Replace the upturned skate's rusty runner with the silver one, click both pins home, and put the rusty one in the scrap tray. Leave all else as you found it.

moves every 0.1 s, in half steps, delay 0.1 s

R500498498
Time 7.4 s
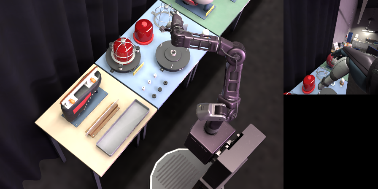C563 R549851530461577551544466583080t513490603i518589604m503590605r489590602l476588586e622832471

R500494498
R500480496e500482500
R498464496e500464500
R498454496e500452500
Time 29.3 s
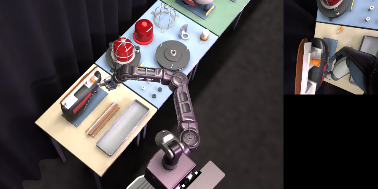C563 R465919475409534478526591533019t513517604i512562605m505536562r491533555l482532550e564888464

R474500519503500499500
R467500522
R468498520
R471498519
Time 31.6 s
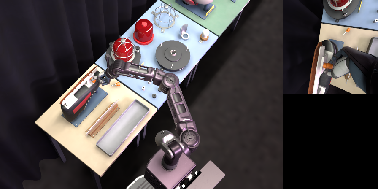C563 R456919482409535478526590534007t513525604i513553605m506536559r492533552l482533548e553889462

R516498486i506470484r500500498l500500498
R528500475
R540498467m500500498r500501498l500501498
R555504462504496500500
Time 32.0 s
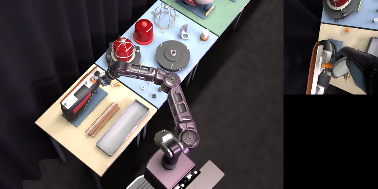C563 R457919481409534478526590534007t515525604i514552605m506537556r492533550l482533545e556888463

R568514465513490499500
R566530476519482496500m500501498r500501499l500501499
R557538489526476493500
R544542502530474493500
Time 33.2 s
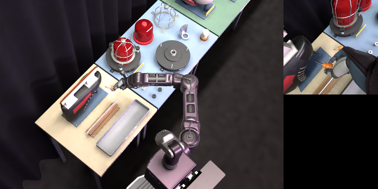C563 R483941481426557466508559581007t514525604i513553605m506538553r492536547l482535543e579894464

R523544520532474494500
R523544520532474494500
R523544520532476494500
R523546520532474494500
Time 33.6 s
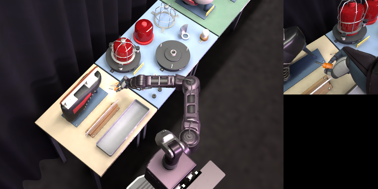C563 R487950486434567466494539592007t514525604i513553605m506538553r492536547l482535543e582897463

R523544520532474494500
R523550520530474493500
R521556518529476495500
R517562514524482496500
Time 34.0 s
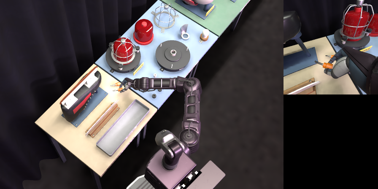C563 R492960490443577471478520596007t514525604i513553605m506538553r492536547l482535543e584901463

R510562506
R502554501504498500500
R498540499
R501524498
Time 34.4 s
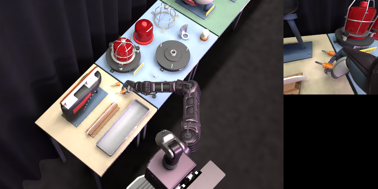C563 R495971493446581475470510595007t514525604i513553605m506538553r492536547l482535543e583907462

hold
R499502497
hold
hold
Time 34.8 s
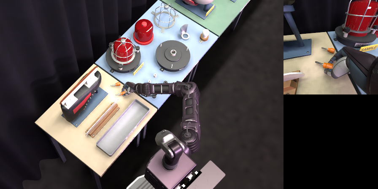C563 R495976493446580475470510595007t514525604i513553605m506538553r492536547l482535543e583909461

hold
hold
hold
R500496500
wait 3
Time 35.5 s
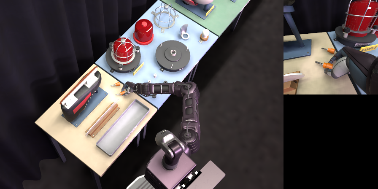C563 R495975493446580475470510595007t514525604i513553605m506538553r492536547l482535543e582909461

Rt501517495i502484494
Rt501500500i500499500
Rt500498500i500502500
Rt500496500i500504500
Rt499493500i500508500m500500502r500500501l500500501
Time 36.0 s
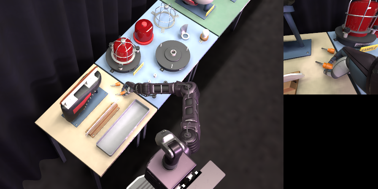C563 R495975493446580475470510595011t514523605i513554606m506538553r492536547l482535543e582909461

Ri500507500m500500505r500497503l500499503
Rt499497500i500504500r500498505l500499502
Rm500500505r500499503l501499504
R499486497m500499504r500500502l500500503
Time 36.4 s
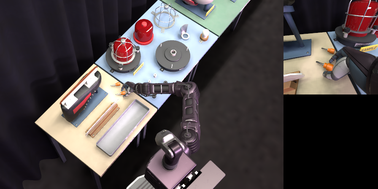C563 R495975493446580475470510595020t513517605i513562606m506537556r492534549l481534545e582909461

R500464496m500499504r500500502
R500448496l500500501e513466506
R499442497r500500502l500500501
R499456497r500500502l501499502
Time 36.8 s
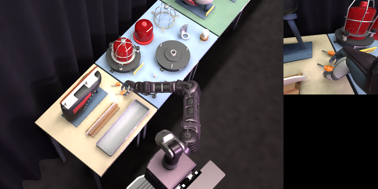C563 R495970493446580475470510595020t512517605i513562606m506536562r492534553l481534548e584905462

R499476497r500500502
hold
hold
hold
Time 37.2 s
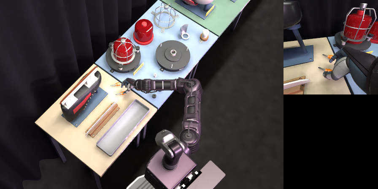C563 R495964493446580475470510595020t512517605i513562606m506536562r492533555l482533550e585902462

Ri500501500m499500501
Rt500494501i501508501m499501510
Rt500484501i503517501m498511528
Rt500477499i506523499m498535539
Rt500479498i505518498m500546531
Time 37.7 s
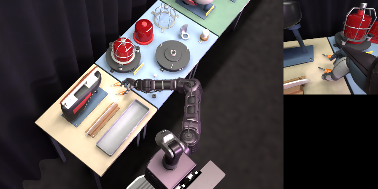C563 R495964493446580475470510595039t512506606i515575607m504541583r492533555l482533550e585902462

Ri504510497m502541513
Rm502523502
hold
hold
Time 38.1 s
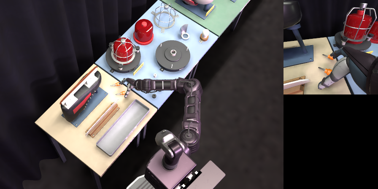C563 R495964493446580475470510595080t512490603i519586605m505587606r492533555l482533550e585902462

R491474492504494498500t500512501i501493500m500492499
R482446484507488497500t500516501i501490500m500488499
R471418474509482497500t500514501i500490500m500489500
R467406469512478496500t500512500i500491499m500488500
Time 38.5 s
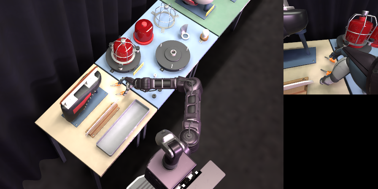C563 R493958491448582475466508594063t512502605i520577606m505580605r492533555l482533550e585899463

R461396468513476494500t500513500i500489500m500488500
R457396467513476494500t500512500i500489500m500488500e480446506
R451398466512476496500t500511500i500488500m500488500
R444402464512476496500t500501500i500499500m500499500
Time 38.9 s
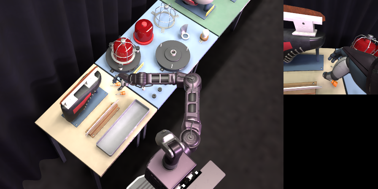C563 R485938485455586474451501587036t512517605i520565606m505565605r492533555l482533550e583890464

R439406466512478496500t501512497i499493499m500494498r500500499l500500499
R433408467512478496500t500502499i500497499m500498499r499500500l500500499
R432412466512480496500t501513496i499491498m500492498r500501499l500500499
R432414466510480495500t500497501i500499500m500498501r500500501l500500501
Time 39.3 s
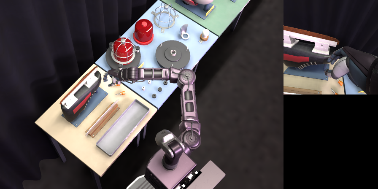C563 R473920479462589475438496579022t513524603i520558605m505559604r491533555l482533549e573881464

R429414466512480496500t500504499i500498500m500498500r500501500l501500500e431452485
R428418468511480498500t501514495i499493498m500494498r500500498l500500498
R424434475509482497500t500502500i500499500m500499500r499500500l500500499
R421454482508484498500t500491503i501503502m500502502r500500501l500500501
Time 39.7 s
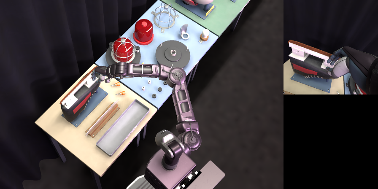C563 R461905474467592477429492570011t513531602i519554604m505555604r492534554l482533549e559872461

R420478491508488498500t499487504i501505502
R423494498506490499500
R431502503506492499500i500501500
R441504503
